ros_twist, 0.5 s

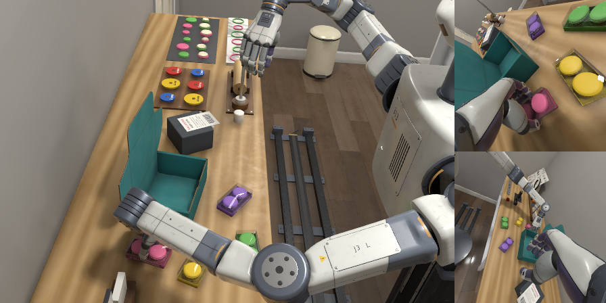R 402 -300 345, 0 0 -100, 42 91 0, 40, tips 15 19 124, 21 75 126, 4 74 125, -13 75 122, -27 77 110. L 655 55 25, 18 11 -98, 25 96 15, 49, tips 15 -15 124, 21 -79 125, 4 -79 125, -12 -78 122, -27 -78 109. Camera 510 754 893, -3 -78 -62, -100 -2 7

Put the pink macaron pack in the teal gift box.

right_twist: {linear: {x: 0.000, y: 0.000, z: 0.000}, angular: {x: 0.00, y: 0.00, z: 0.00}}
right_gripper: {position: 0.040}
right_thumb: {thumb_x: 0.000, thumb_y: 0.000, thumb_z: 0.000}
right_index: {index_x: 0.000, index_y: 0.000, index_z: 0.000}
right_middle: {middle_x: 0.000, middle_y: 0.000, middle_z: 0.000}
right_ring: {ring_x: 0.000, ring_y: 0.000, ring_z: 0.000}
right_little: {little_x: 0.000, little_y: 0.000, little_z: 0.000}
left_twist: {linear: {x: 0.000, y: -0.013, z: 0.096}, angular: {x: -0.05, y: 0.00, z: 0.03}}
left_gripper: {position: 0.033}
left_thumb: {thumb_x: 0.001, thumb_y: -0.002, thumb_z: 0.000}
left_index: {index_x: 0.000, index_y: 0.005, index_z: -0.002}
left_middle: {middle_x: 0.000, middle_y: 0.003, middle_z: 0.000}
left_ring: {ring_x: 0.000, ring_y: 0.000, ring_z: 0.000}
left_little: {little_x: 0.000, little_y: 0.002, little_z: -0.001}
